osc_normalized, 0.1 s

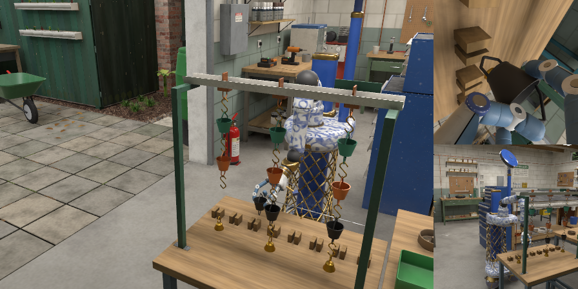R 616 -16 121, 70 -30 -65, 60 -24 76, 48, tips 0 28 102, 31 14 149, -31 13 149. Base. Camera 1873 475 910, -81 -46 -37, -49 87 0

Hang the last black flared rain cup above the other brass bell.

[-0.036, 0.038, 0.044, -0.005, -0.006, 0.108, 0.53, 0.000, 0.000, 0.000, 0.000, 0.000, 0.000, 0.000, 0.000, 0.000, 0.000, 0.000, 0.000]
